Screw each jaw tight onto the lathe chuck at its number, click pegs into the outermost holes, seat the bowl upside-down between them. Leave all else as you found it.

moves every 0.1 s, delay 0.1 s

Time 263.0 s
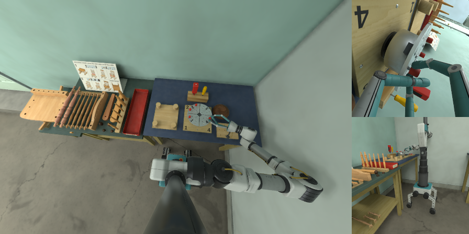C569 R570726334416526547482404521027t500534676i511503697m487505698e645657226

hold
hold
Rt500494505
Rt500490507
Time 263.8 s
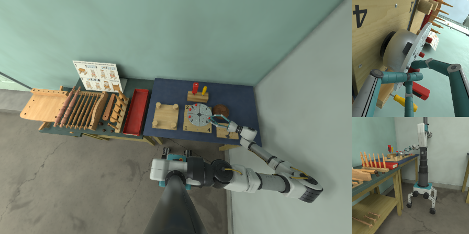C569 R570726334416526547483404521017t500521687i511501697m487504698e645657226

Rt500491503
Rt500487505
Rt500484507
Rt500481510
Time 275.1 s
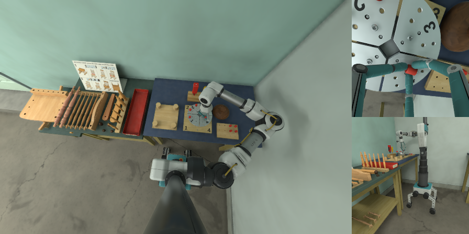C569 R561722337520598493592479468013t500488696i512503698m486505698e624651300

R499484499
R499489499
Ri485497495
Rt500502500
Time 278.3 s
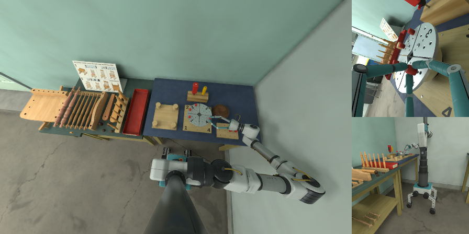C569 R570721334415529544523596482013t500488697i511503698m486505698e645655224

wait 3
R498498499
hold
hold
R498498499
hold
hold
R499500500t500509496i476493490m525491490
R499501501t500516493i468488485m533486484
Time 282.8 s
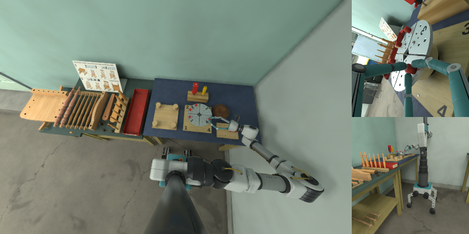C569 R571725334415529544523596482016t500485696i513501698m485503698e645656226

R506496495t500492502i508508501m494506501
R510495493t500494502i507509501m495507501e499500492
R512493492t500497502i504507501m497505501e499500490
R509485494t500498501i502505501
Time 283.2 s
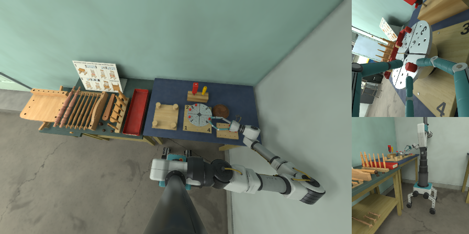C569 R573724333415529544523596482033t500477698i521509699m479510699e645655224

R505477496
R506475498495501497500
R509478498490502494500m500501500
R516485497484504491500
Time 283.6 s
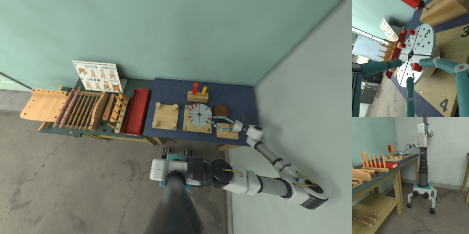C569 R576718332416531544524595480037t500475699i522513700m478512699e644654220

R521491496480506488500
R524496497477508486500
R526499497476510484500
R526502498475512483500
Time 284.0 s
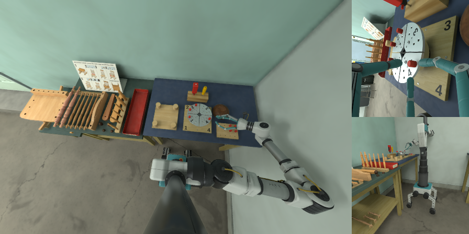C569 R583716331423550540534585459037t500475699i522513700m479512699e643650216

R526504497475512483500
R526506498476513483500
R526507498477514483500
R526508498478515482500
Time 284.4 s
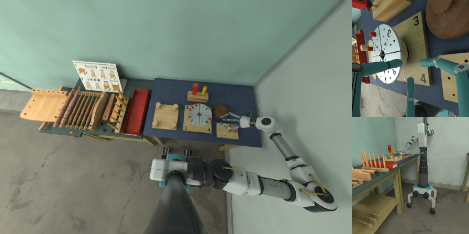C569 R592720329439572533540564435037t500475699i522513700m479512699e643647218

R526509498478515481500
R526510498479516481500
R525512498480516480500
R525513499481517480500
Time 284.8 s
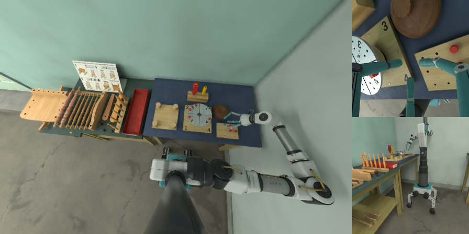C569 R602724328460589522538539416037t500475699i522513700m479513699e644648223

R525514499483517479500
R524516499484517479500
R523518499485517480500
R520520499487515482500
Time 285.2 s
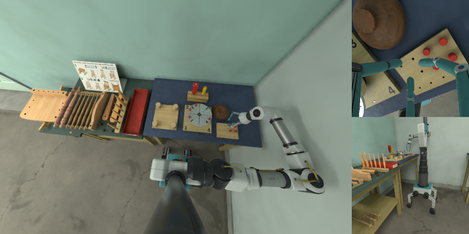C569 R611730327483598510528514405037t500475699i522513700m479513699e646652232

R516522499490512485500
R510521499494508489500
R505519498497504494500
R501512498
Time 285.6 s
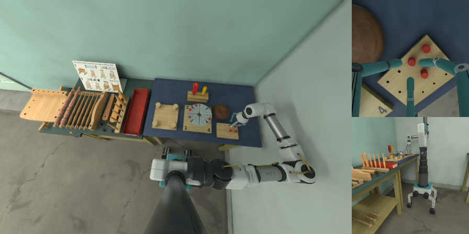C569 R618737326499600500516501401037t500475699i522513700m479513699e646657241

hold
hold
hold
hold
R499506500t500501501i498498500m502498500
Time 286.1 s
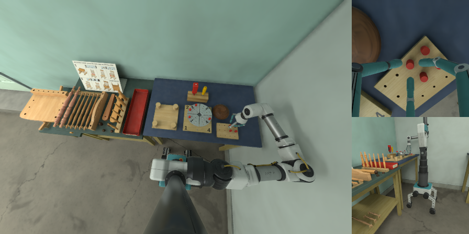C569 R618740326500600500516500401037t500475699i522513700m479513699e646658242

R499513500t500504501i496497500m504497500
R499516500i496497500
R499514499t500506500i495498500m504498500
R499508499t500506500i495498500m504498500
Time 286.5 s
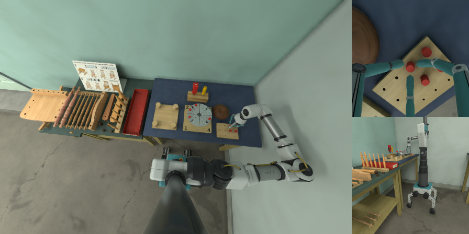C569 R618744326500600500516500401028t500479700i518510700m482510699e646659242

Rt500506500i496498500m504498500
Rt500506500i496497500m504498500
Rt500506500i496497500m504498500
Rt500506500i496497500m504498500
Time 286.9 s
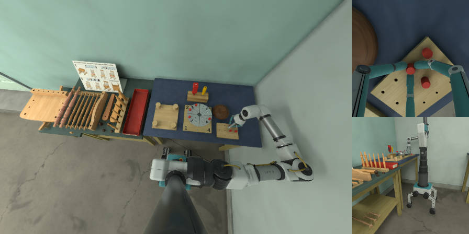C569 R618745326500600500516500401015t500487700i513507700m487507700e646660242

Rt500506497i493496497m507496497
Rt500516493i481489491m519489491
Rt500525488i469482484m531482484
Rt500527488i466481482m533481482
hold
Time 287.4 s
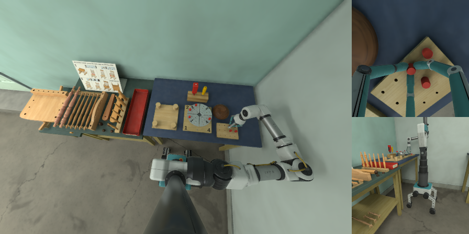C569 R618745326500600500516500401012t500490699i511506699m489507699e646660242

R499496499t500525490m533480483
R499494499
R499490499
R498487499
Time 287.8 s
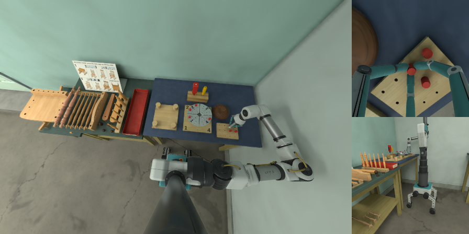C569 R618745326500600500516500401011t500490698i511507699m489507699e646659242

R494482499
R487477499
R474472499e500497507
R459467500e499499514
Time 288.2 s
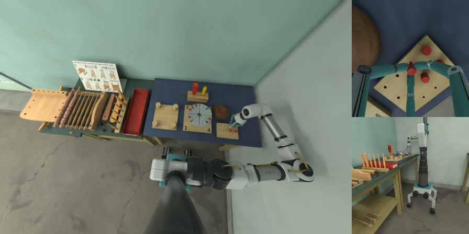C569 R617740326500600500516500401011t500490698i511507699m489507699e646659242

R444465499e498502523
R433464499
R426465498t500520492i465479481m536489483
R423466498t500517492i474481485m530489485
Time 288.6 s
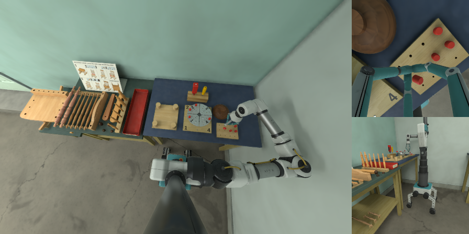C569 R603730326500600500516500401000t500500695i503506697m493498696e645659248

R423470498t500492504i505498503m499506503
R442479498t500495505i503497503m502505503
R466488499t500496504i501497502
Rt500502501i496497500m506501500
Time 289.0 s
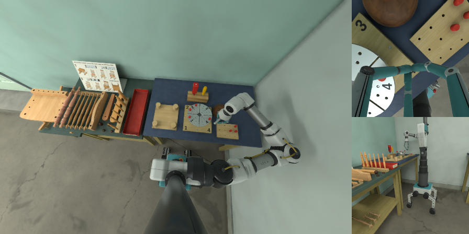C569 R580721326501600500516500401002t500495698i507504699m491501699e642663265

R496497498t500502499i496498498m504499498
Rt500505498i493496497m507497497
Rm507496497
hold
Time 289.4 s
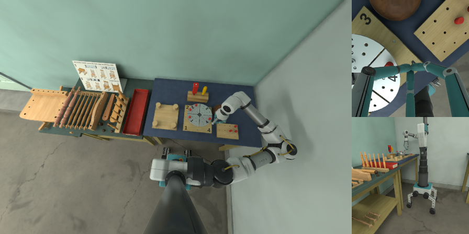C569 R577720325500600500516500401000t500495699i505504700m494503699e641664267

hold
hold
hold
hold
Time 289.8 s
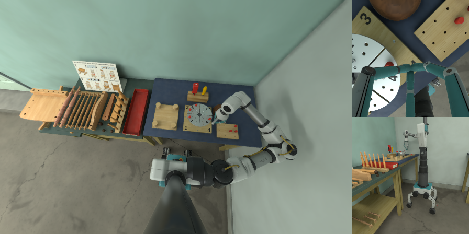C569 R577720325500600500516500401000t500496699i505504700m494503699e641663267

hold
hold
hold
hold
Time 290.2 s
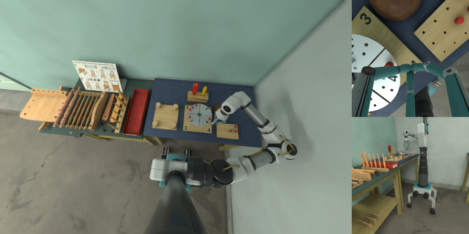C569 R577720325500600500516500401000t500496699i505504700m494503699e641663267

hold
hold
hold
Rm506497498
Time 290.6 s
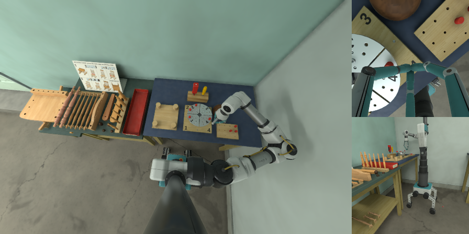C569 R577720325500600500516500401000t500496699i505504700m494503699e641664267

hold
hold
Rt500504499
hold
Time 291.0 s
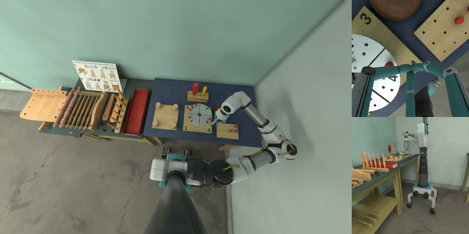C569 R577720325500600500516500401000t500496699i505504700m494503699e641664267

hold
hold
hold
hold
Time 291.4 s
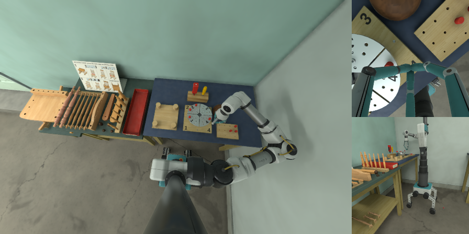C569 R577720325500600500516500401000t500496699i505504700m494503699e641664267

hold
hold
R501501498500503500500t500502499i496497498m505498498
R503503496500506500500t500495499i502501499m498501499
R507507492500513500500t500486500i511506500m490506500
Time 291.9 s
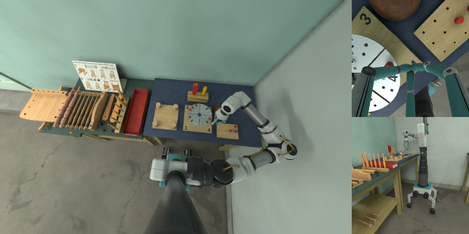C569 R577720325500600500514500401000t500495699i505504700m494503699e641663267

R511512488500519500500t500482500i514508500m486508500
R517518484500528500500t500487501
R521523481500534500500t500495500
R524527479500539500500m499501500
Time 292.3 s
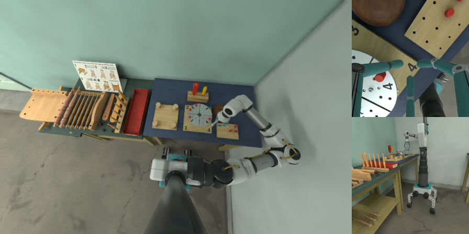C569 R581724322500600500493500400032t500477699i519511699m481511699e643663261

R524530479500539500500
R522530481500535499500
R518527484500529499500
R512522489500520500500
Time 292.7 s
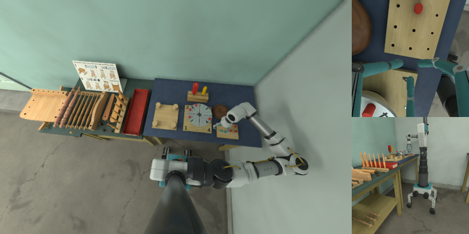C569 R589734316500600500454500411033t500477699i519512699m480512699e645661249

R507517493500512500500
R502510496500506500500
hold
R499501499
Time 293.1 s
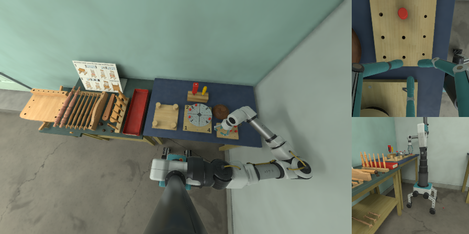C569 R591739314500600499442500419033t500477699i519512699m480512699e646660245

hold
R499499499
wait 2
R502498499500498500500t500498500i502501500m498501500
R505498500500494500500
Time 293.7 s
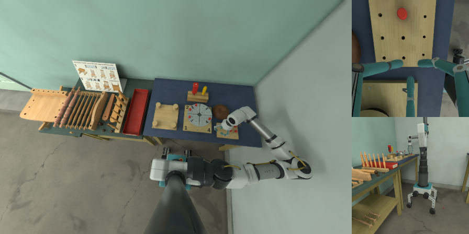C569 R591740314500600500441500419033t500477699i520512699m480512699e646660244

R513498500500488500500
R520497500500481500500i501500500
R529497500500474500500
R536496500500467500500
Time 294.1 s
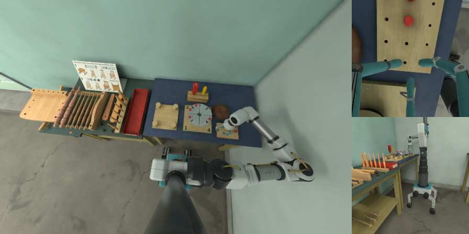C569 R596739314500600499453500412037t500475699i522513700m479513699e646659242

R541497501501463500500
R543497501501462500500
R539498501501465500500
R533500501500470500500
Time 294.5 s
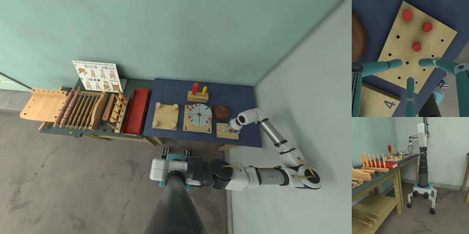C569 R609739315500600500489500401037t500475699i522513700m479513699e646655236

R524502500500478499500
R515503500500485499500
R508502499
R503500499500496500500
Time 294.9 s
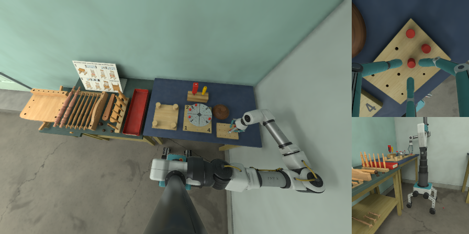C569 R617740315500600500514500401037t500475699i522513700m479513699e646653232

hold
hold
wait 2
R498505500t500504500i496497500m504498500
R498511500
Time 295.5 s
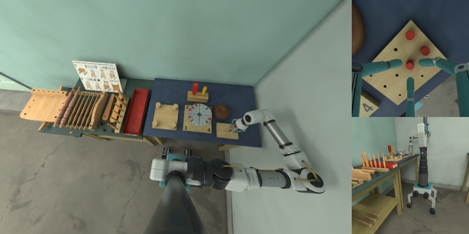C569 R617740315500600500516500401037t500475699i522513700m479513699e646653232

R498515500t500504500i496498500m504498500
R499513500t500504500i495498500m504497500
R499508499t500504500i496498500
Rt500504500i496498500m504498500
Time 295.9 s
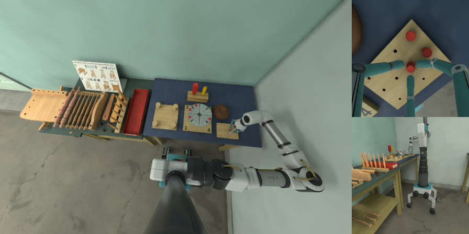C569 R617744315500600500516500401026t500480699i517510699m483510699e646653233

Rt500504500i496497500m504498500
Rt500504500i496497500m504498500
Rt500504500i496497500m504498500
Rt500501500i498499499m501499499
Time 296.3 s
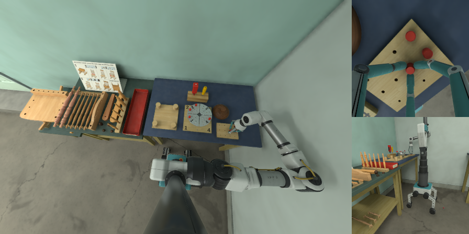C569 R617745315500600500516500401016t500485699i512507700m487507700e646654233

Rt500510496i486492494m513492494
Rt500520492i473485487m526485488
Rt500526489i466481482m533481483
hold
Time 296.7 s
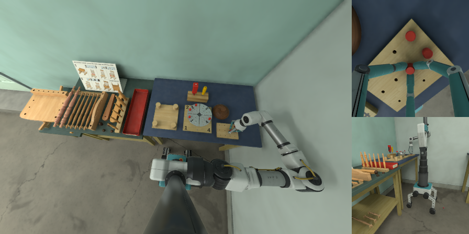C569 R617745315500600500516500401012t500488698i510506699m489507699e646654233

R498496499
R498494499m532480483
R498490500
R498488500
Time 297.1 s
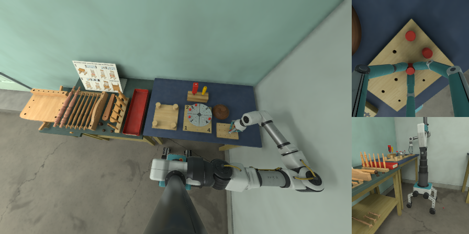C569 R617745315500600500516500401011t500488698i510506699m489507699e646654233

R499489500
hold
hold
R499498499
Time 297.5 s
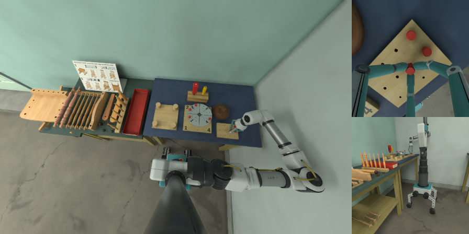C569 R617742315500600500516500401011t500488698i510506699m489507699e646653233

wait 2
R497494499t500533484i457475473m543474473
R494488500t500535483i454473470m546472471
R485479501m546472470
R472472503i454473469m546471470
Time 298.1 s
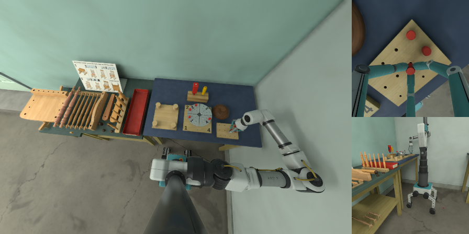C569 R617741315500600500516500401011t500489697i510506699m489507699e646653232

R455467505
R440465507
R429466509
R423469509e496520556
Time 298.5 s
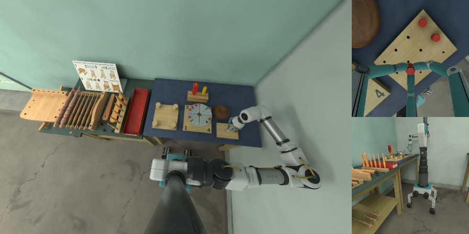C569 R606732317500600500516500401011t500489697i510506699m489507698e646655238

R419472510e491520567
R418475509
R417477509
R417481509
